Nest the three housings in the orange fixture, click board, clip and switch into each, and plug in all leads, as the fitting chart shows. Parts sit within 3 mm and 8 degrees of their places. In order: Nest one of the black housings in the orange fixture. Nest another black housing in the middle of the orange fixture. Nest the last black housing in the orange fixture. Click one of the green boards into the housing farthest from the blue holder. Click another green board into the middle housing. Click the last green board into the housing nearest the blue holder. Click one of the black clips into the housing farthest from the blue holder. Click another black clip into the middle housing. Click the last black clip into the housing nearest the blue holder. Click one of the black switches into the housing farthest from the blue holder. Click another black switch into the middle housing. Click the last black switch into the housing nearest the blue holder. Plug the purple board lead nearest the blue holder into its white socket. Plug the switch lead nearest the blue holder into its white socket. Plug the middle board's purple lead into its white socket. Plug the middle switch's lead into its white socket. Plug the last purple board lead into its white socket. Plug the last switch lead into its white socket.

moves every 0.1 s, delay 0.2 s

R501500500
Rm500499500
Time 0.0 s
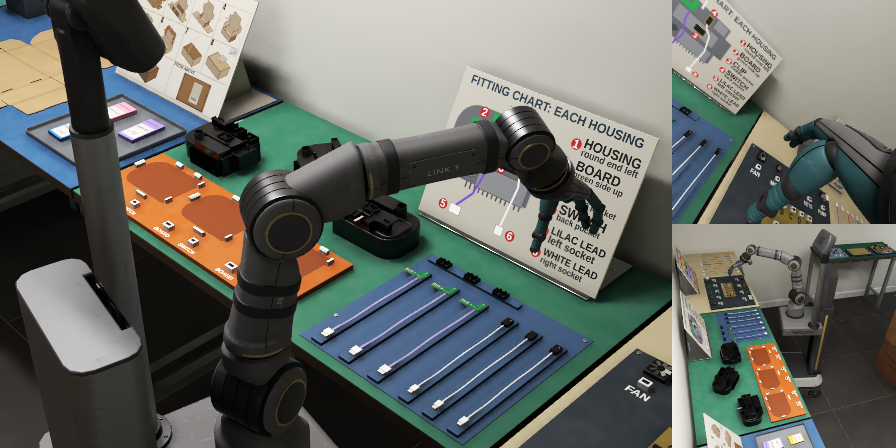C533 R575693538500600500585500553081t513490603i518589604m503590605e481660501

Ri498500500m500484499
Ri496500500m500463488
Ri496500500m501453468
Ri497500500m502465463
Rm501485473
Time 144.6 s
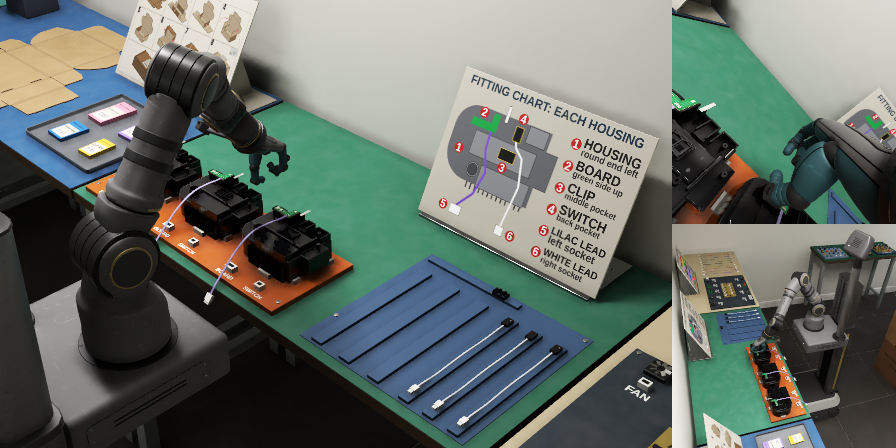C533 R468739653500600500572500570014t514521591i514558592m505536562e443648569

R561499470
R560500470
R560500470
R560500470e528513476
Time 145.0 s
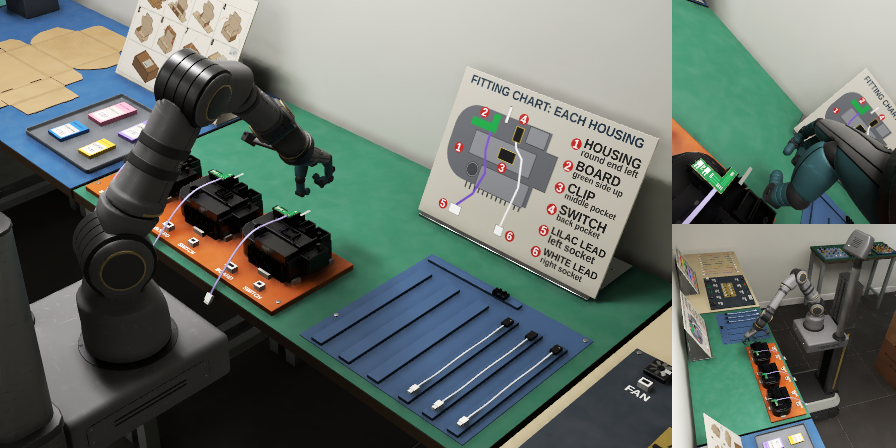C533 R489739643500600500572500570014t514521591i514558592m505536562e448647563

R560500470e531517474
R560500470
R559500470
R559499470
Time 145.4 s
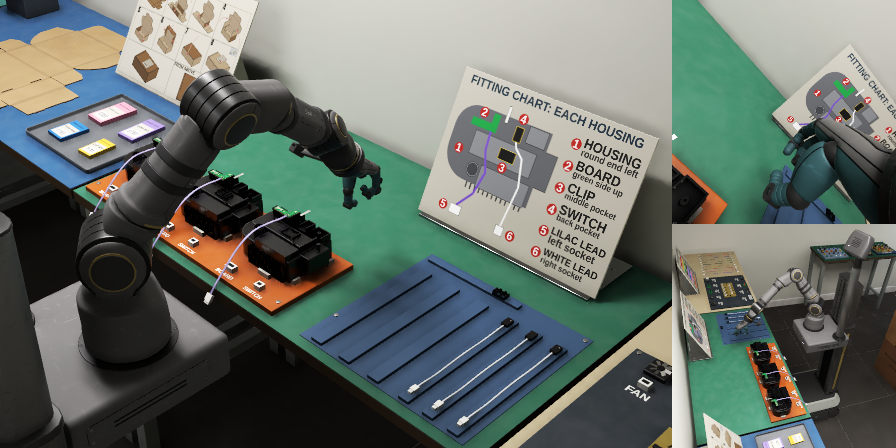C533 R510739632500600500572501570014t514521591i514558592m505536562e458652554

R559500470
R560500470
R560500471
R560500471e523539488
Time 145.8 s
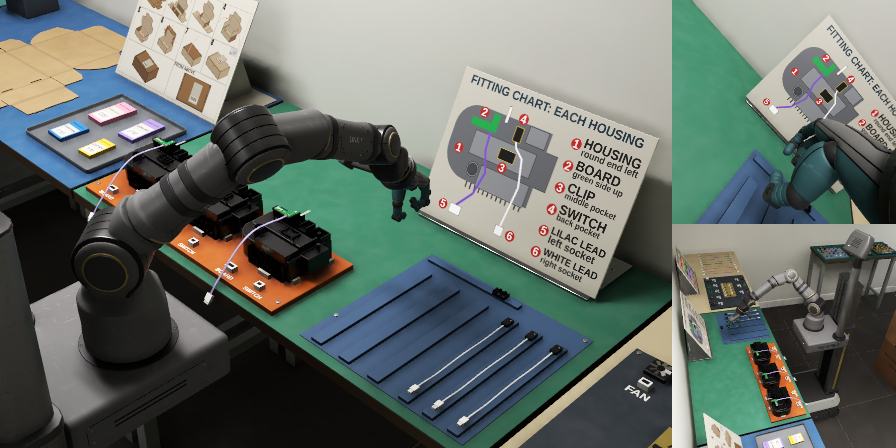C533 R532739621499600500572501570014t514521591i514558592m505536562e468660546

R559503471e521542494
R556512472e519546501
R552524474
R543539479
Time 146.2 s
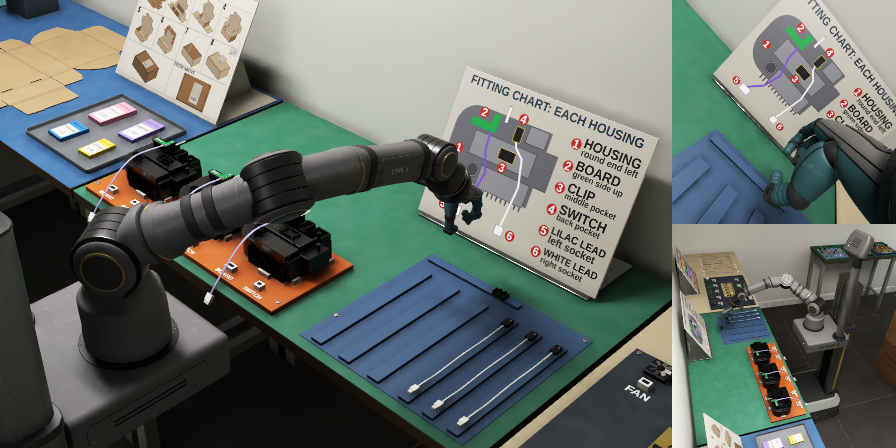C533 R553739611499600500572501570014t514521591i514558592m505536562e477674541

R534548483
R523545489
R515535493
R508519497
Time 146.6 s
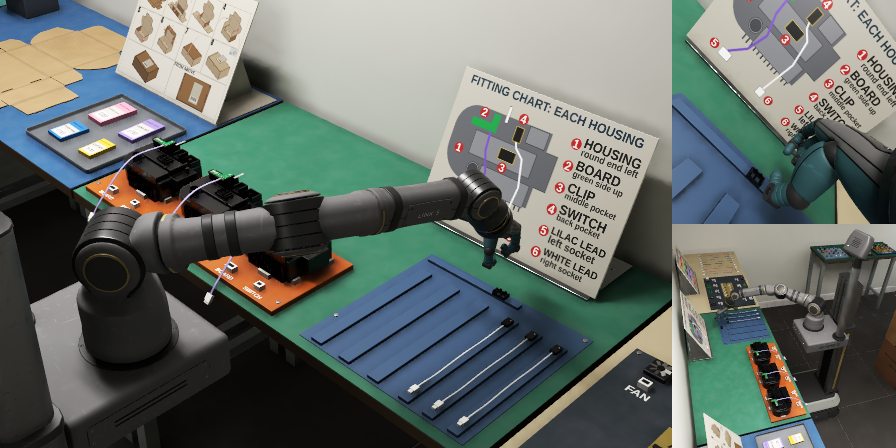C533 R568753603499600500572501570014t514521591i514558592m505536562e482693547

hold
R501501501
hold
hold
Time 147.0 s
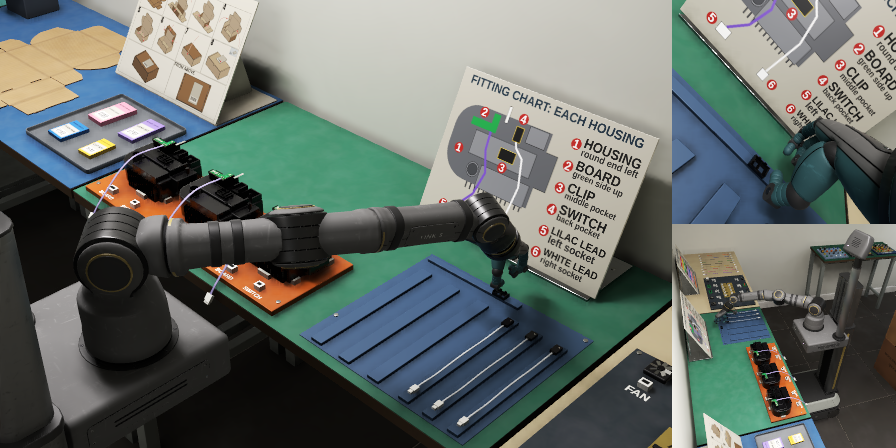C533 R571760601499600500572501570014t514521591i514558592m505536562e483702552

R498505502
R495511503
R494516503
R495516503
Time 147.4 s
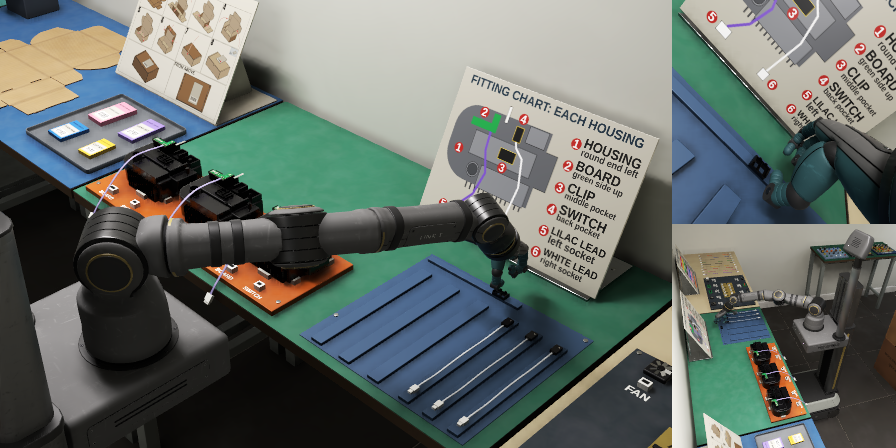C533 R571761602500600500572500570014t514521591i514558592m505536562e482702552

R497514502
R498511501
R499507500
hold
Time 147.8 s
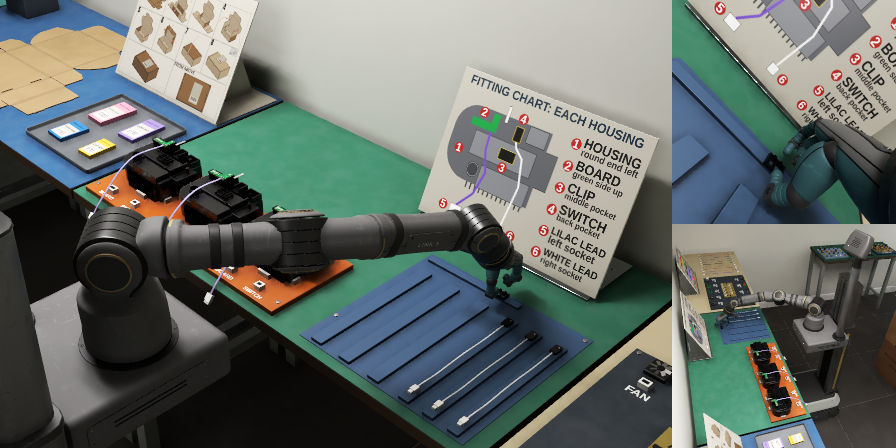C533 R569766603500600500572500570014t514521591i514558592m505536562e483703551

hold
hold
Rt501505500i501495500
hold
Ri500495500
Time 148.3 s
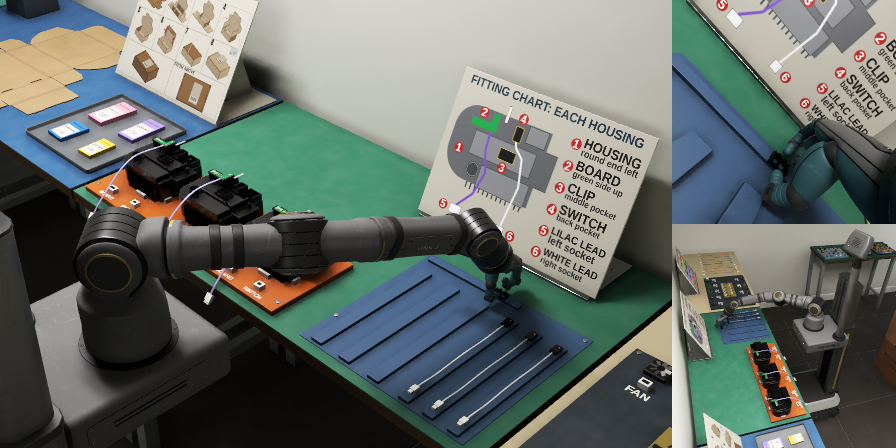C533 R569768603500600500572500570014t514521591i514558592m505536562e483704551

Rt500502500i500495500
Ri501495500
Rt500502500i501495500
Rt500499499i500499499
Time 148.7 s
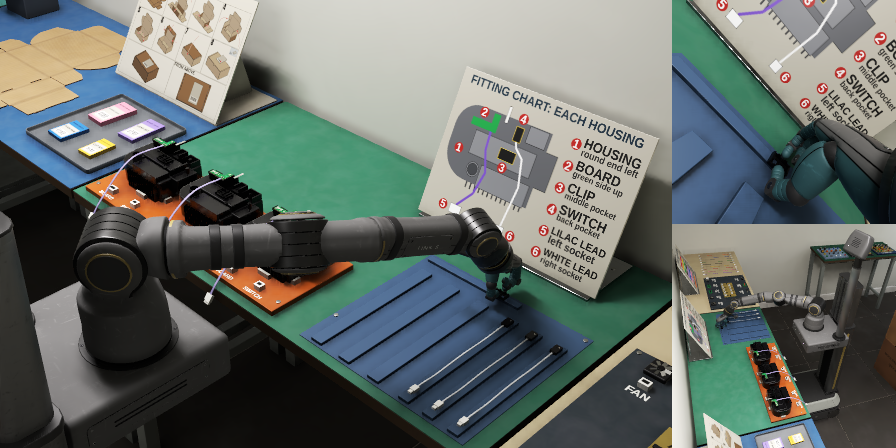C533 R569768603500600500572500570006t515526591i515552592m505536562e483704551

Rt500502498i500497498m500500499
Rm500500498
Rt500504498i500496498m500500497
Rt501505498i501495498
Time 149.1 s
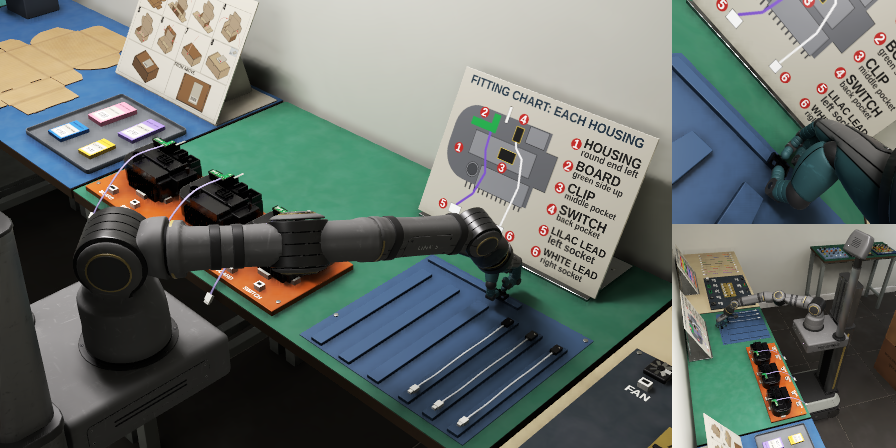C533 R569768603500600500572500570005t515525590i515550592m505536562e483704551

Rm500500497
Rt501506498i501494497
Ri501493497m500500497
hold
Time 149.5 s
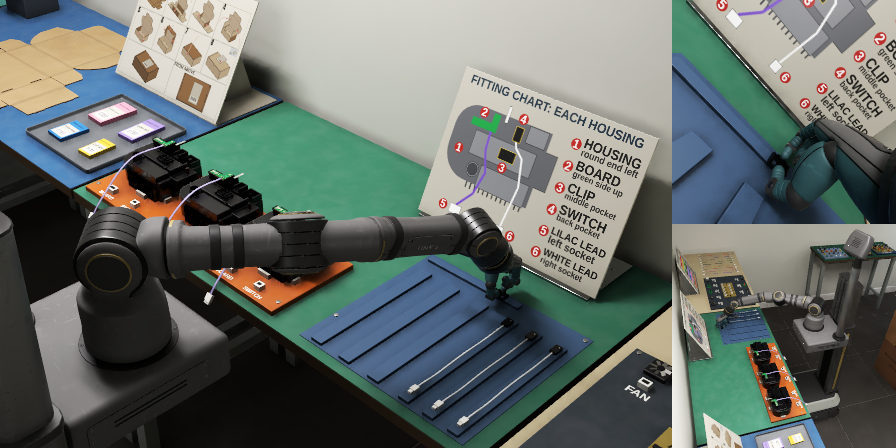C533 R569768603500600500572500570005t515526590i515550592m505536558e483704551

hold
R500501501m500500498
hold
R499501501
Rm500501498
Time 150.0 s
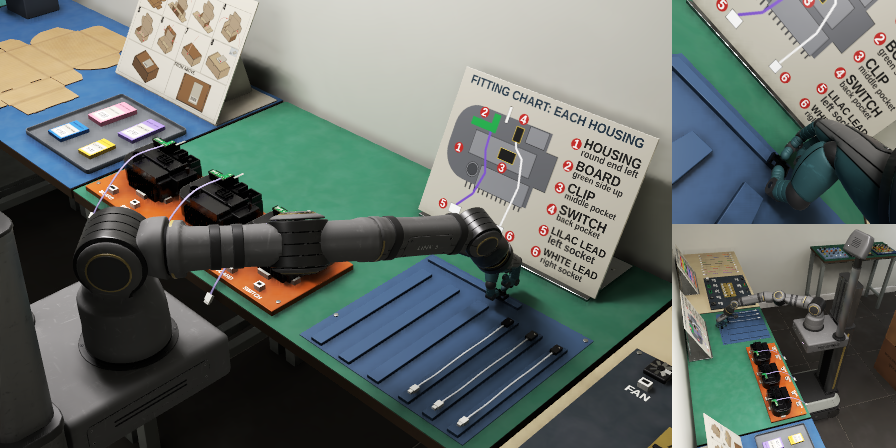C533 R569768603500600500572500570005t515525590i515550592m505536555e483704551

hold
R500501500
R500499500
R499492499
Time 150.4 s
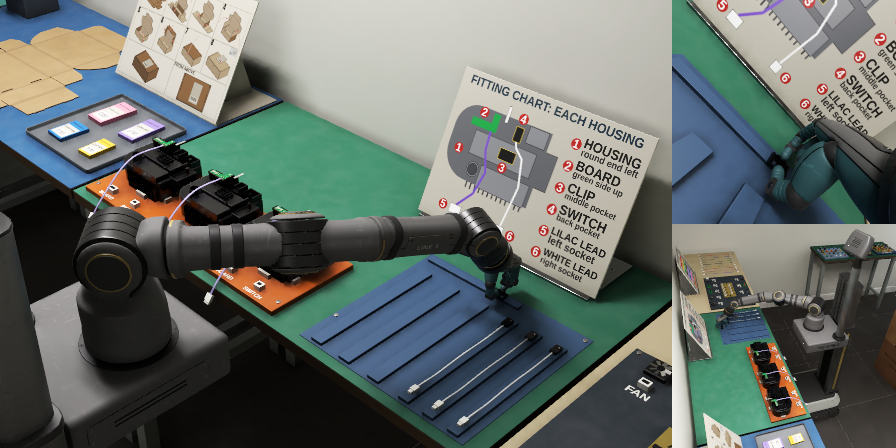C533 R569768603500600500572500570005t515525590i515550592m505537553e483704551

R498480498
R492463492
R485451486
R477446482e491448458
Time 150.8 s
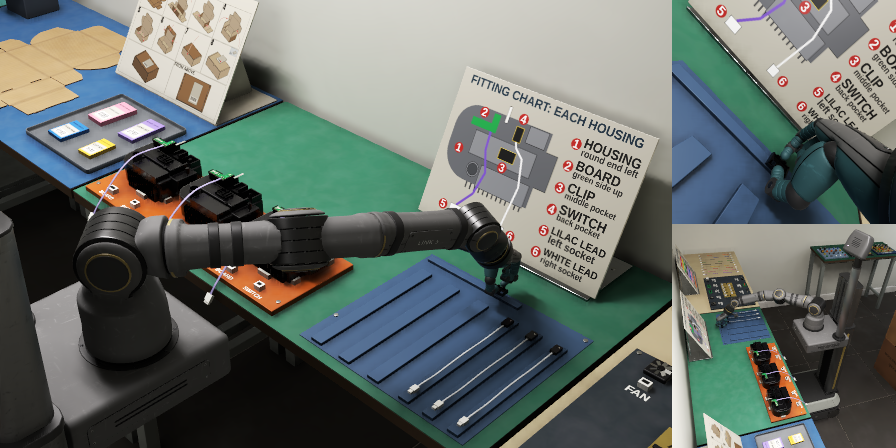C533 R568764602500600500572500570005t515525591i515549592m505537553e483702549

R470447484
R460457495
R451470507500500500500
R444485519
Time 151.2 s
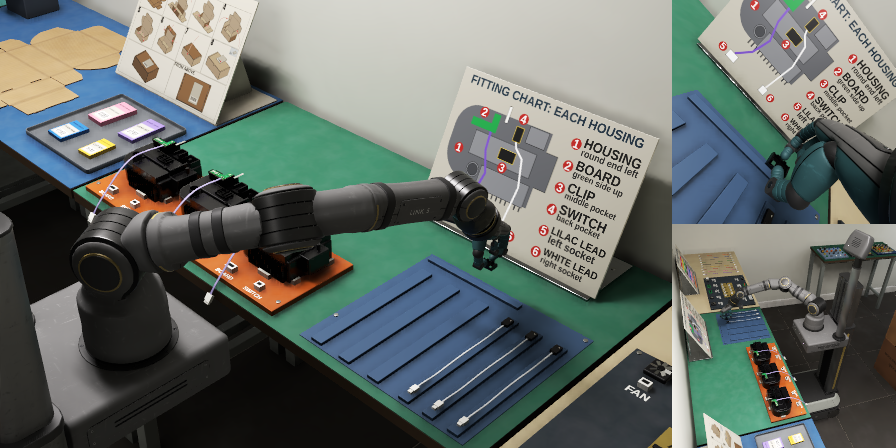C533 R560746597500600500572500570005t515525591i515549592m505537553e480684536

R442494525
R441499528
R441500529e475465517
R441500529
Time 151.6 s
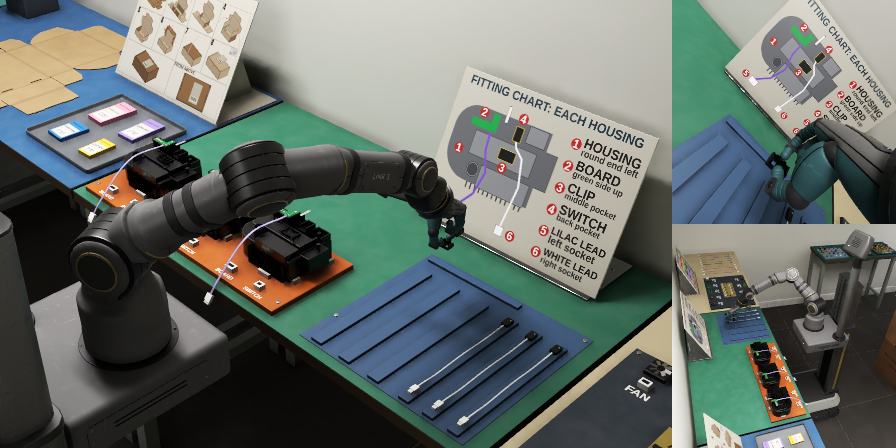C533 R541740603501600500572499570005t515525591i515549592m505537553e471666533

R442500529
R442499529
R443499529500500501500
R443499528
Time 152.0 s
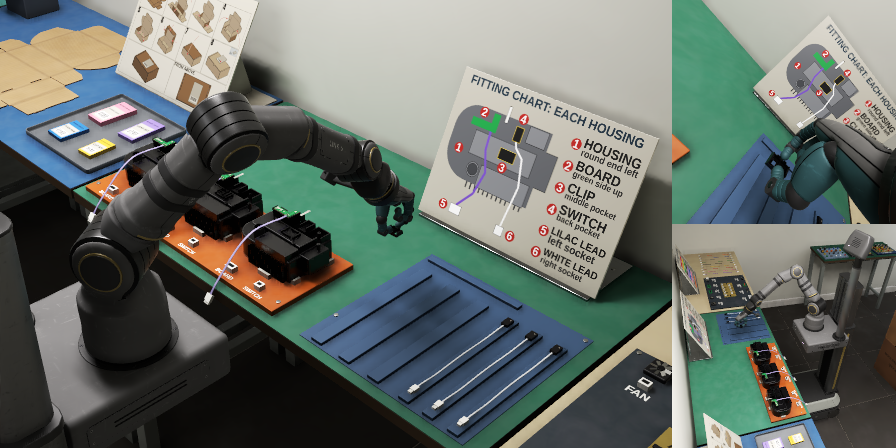C533 R519740614501600500572499570005t515525591i515549592m505537553e461653541

R443500529
R442500529
R442501528e472491520
R445509523
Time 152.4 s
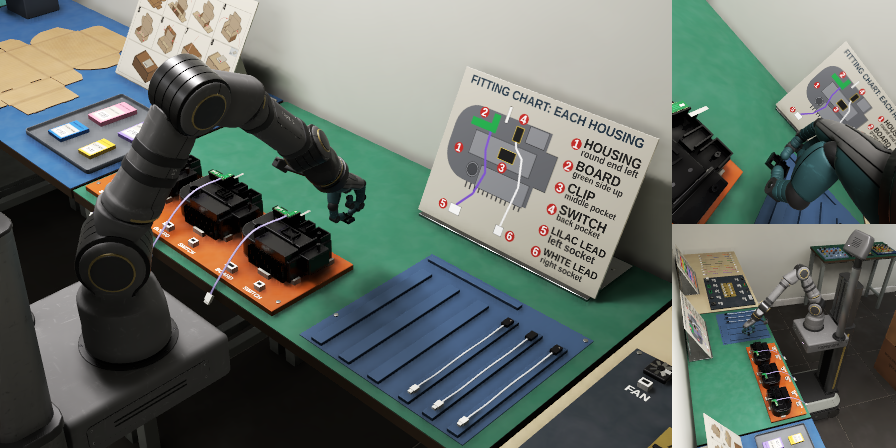C533 R499740624500600500572500570005t515525591i515549592m505537553e448645552

R451518516
R464524508500500501500
R479524500
R492517497
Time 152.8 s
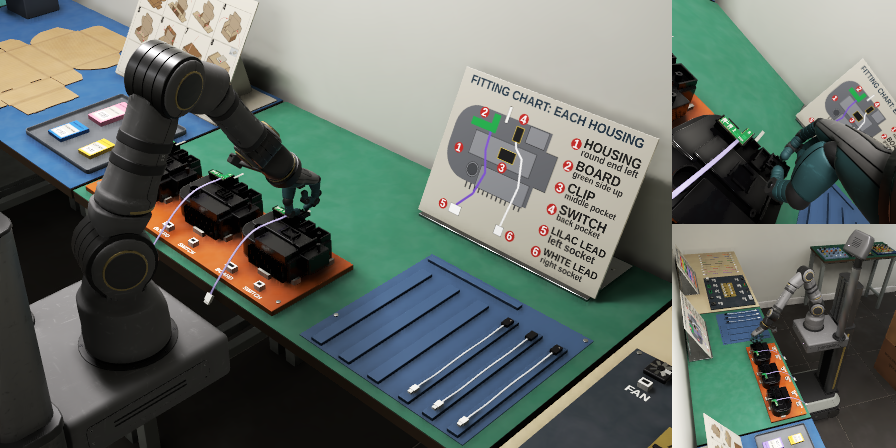C533 R481743631501600500572500570005t515525591i515549592m505537553e439642559

hold
hold
hold
hold
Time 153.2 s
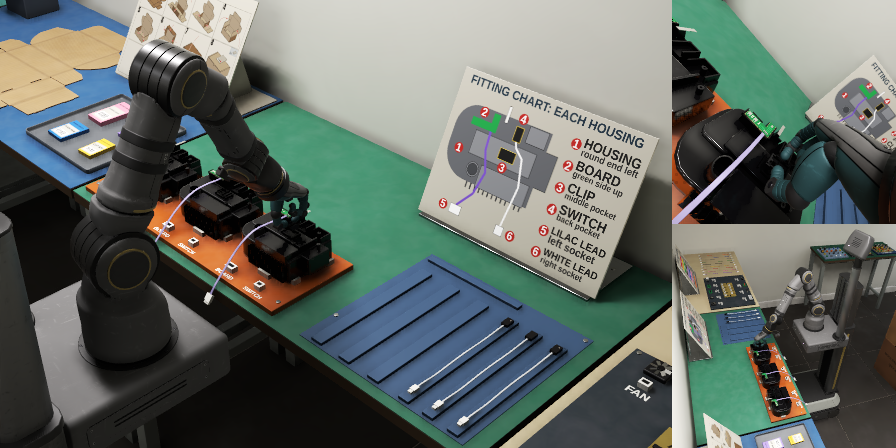C533 R476749631500600500572500570005t515525591i515549592m505537553e440644563

hold
hold
R502499499
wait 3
R500502500
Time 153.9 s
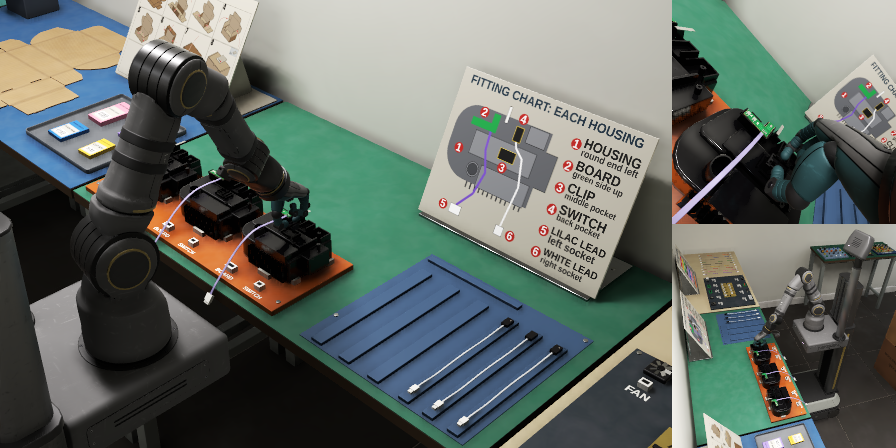C533 R476749631500600500572500570005t515525591i515549592m505537553e440644562

R500504500
R500505500
R500505500
R500504499
R500504499
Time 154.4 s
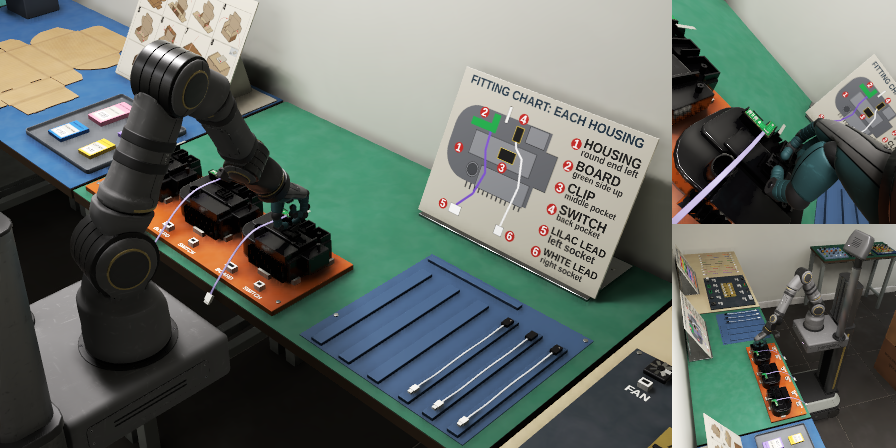C533 R476750631500600500572500570005t515525591i515549592m505537553e441644563

R501503499
R501503500
R501502500
R500502500
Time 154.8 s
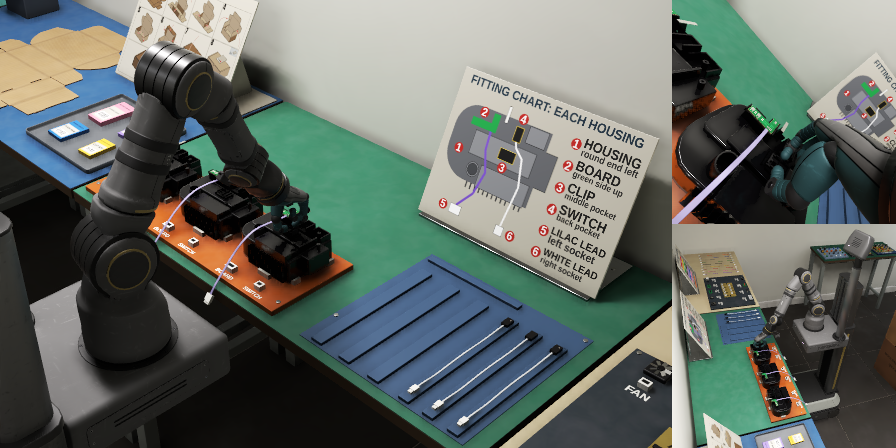C533 R476752631500600500572500570005t515525591i515549592m505537553e442645563

hold
hold
hold
Rt500504499i500497499
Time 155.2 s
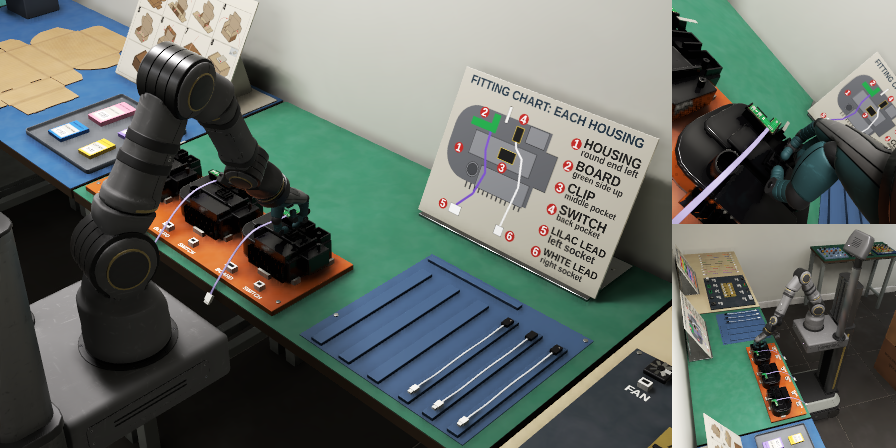C533 R476752631500600500572500570005t515525591i515549592m505537553e442645564

Rt500500501i500499500
Rt500499500i500501500
Rt500498500i500502500
Rt500497500i500503500
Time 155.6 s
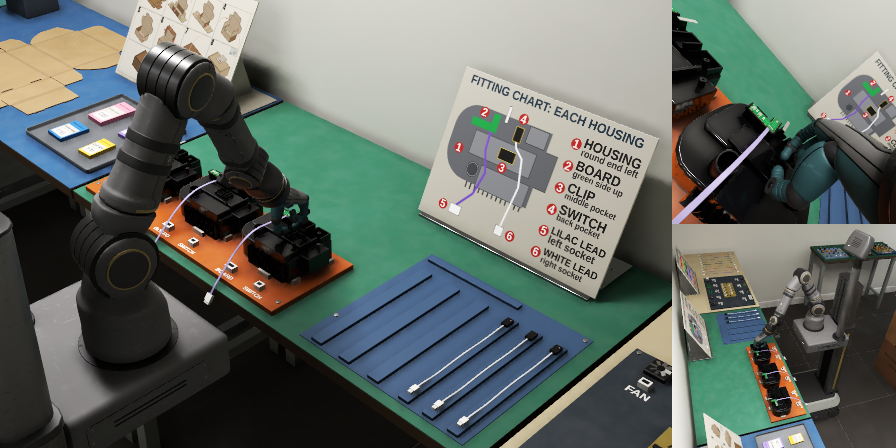C533 R476752631500600500572500570005t515525591i515549592m505537553e442645564

R501500500
Rt499500500i500503500m500499504
Rm500500505
R500497500t500502499m500500505
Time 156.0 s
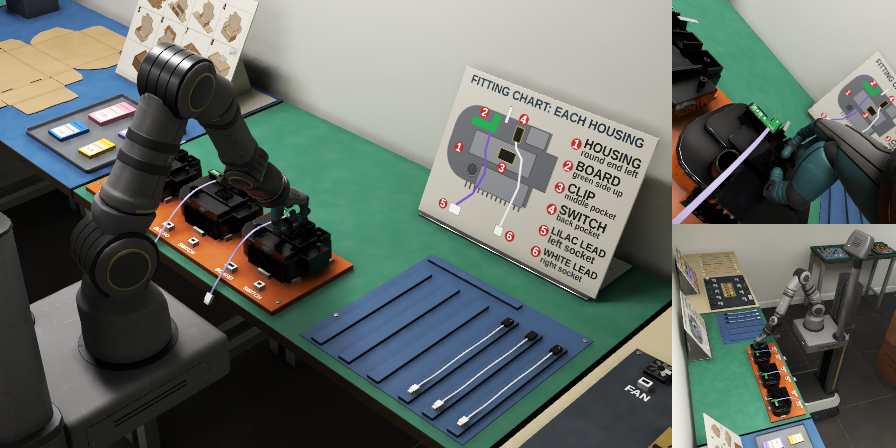C533 R476753631500600500572500570009t515523591i515552592m505537553e443645564

R500493499m500500505
R500492499t500505500i500494500m500500505
R500494499
Ri501494499m500500502
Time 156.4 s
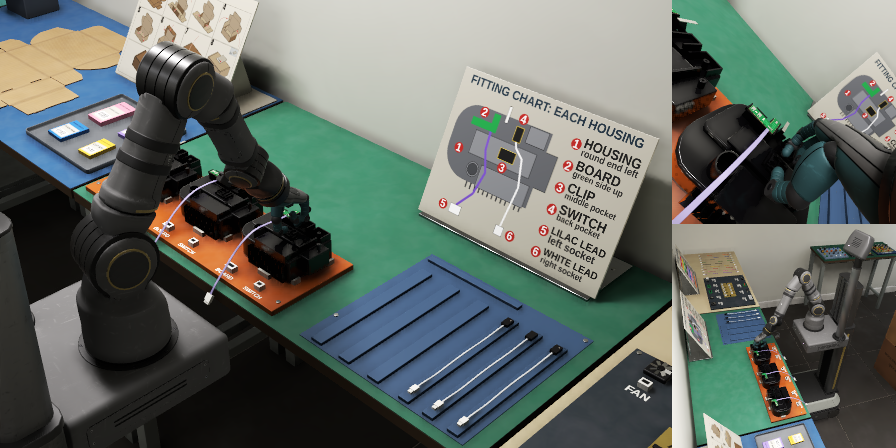C533 R476752631500600500572500570009t515524590i515554592m505537558e442645563

Rt500502500i501494499
Ri501494500
Rt500503500i500495500
Rt500504500
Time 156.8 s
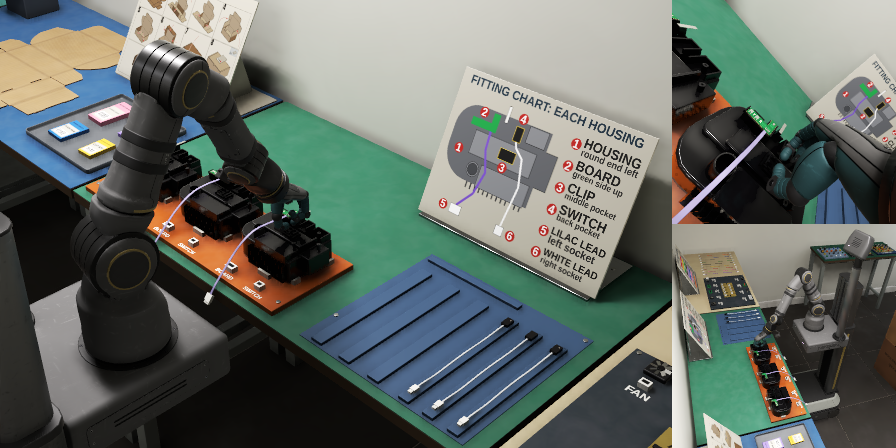C533 R476750631500600500572500570001t515529591i516547592m505536562e441644563

Rt500504500
Rt500505500
Rt500505499
Rt500501499i500498499
